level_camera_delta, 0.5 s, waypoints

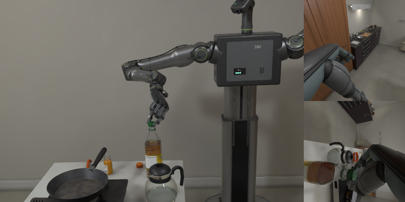R -27 518 1472, -52 77 -38, 59 0 -81, 15, tips 18 34 147, 17 81 148, 8 54 74, -12 51 67, -26 50 60. L 930 121 1494, -27 84 -47, -73 15 67, 114, tips 18 13 147, 25 -124 148, 5 -124 149, -15 -125 145, -33 -123 122. Camera 1656, -1 27 96, 100 6 0

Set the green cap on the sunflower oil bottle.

R502504500500500500485t503530488i506469489m500499501r500499500l501498501 L500500499
